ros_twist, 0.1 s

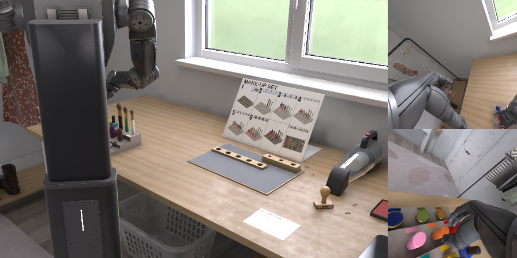R 519 -5 870, 0 0 -100, 13 99 0, 24, tips 13 21 105, 20 58 106, 6 58 105, -9 34 54, -18 32 48. L 546 31 1351, 0 0 -100, -100 0 0, 81, tips 13 10 103, 18 -89 104, 3 -90 105, -11 -90 102, -24 -88 86. Base. Camera -1330 -223 1511, 92 -12 -36, -13 -99 0

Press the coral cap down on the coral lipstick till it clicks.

right_twist: {linear: {x: -0.003, y: 0.010, z: -0.005}, angular: {x: 0.00, y: 0.00, z: 0.00}}
right_gripper: {position: 0.014}
right_thumb: {thumb_x: 0.000, thumb_y: 0.020, thumb_z: 0.000}
right_index: {index_x: 0.000, index_y: -0.020, index_z: 0.000}
right_middle: {middle_x: 0.002, middle_y: -0.018, middle_z: 0.000}
right_ring: {ring_x: 0.000, ring_y: 0.000, ring_z: 0.000}
right_little: {little_x: 0.000, little_y: 0.000, little_z: 0.000}
left_twist: {linear: {x: 0.000, y: 0.000, z: 0.000}, angular: {x: 0.00, y: 0.00, z: 0.00}}
left_gripper: {position: 0.081}
left_thumb: {thumb_x: 0.000, thumb_y: 0.000, thumb_z: 0.000}
left_index: {index_x: 0.000, index_y: 0.000, index_z: 0.000}
left_middle: {middle_x: 0.000, middle_y: 0.000, middle_z: 0.000}
left_ring: {ring_x: 0.000, ring_y: 0.000, ring_z: 0.000}
left_little: {little_x: 0.000, little_y: 0.000, little_z: 0.000}
cmd_vel: {linear: {x: 0.000, y: 0.000}, angular: {z: 0.00}}
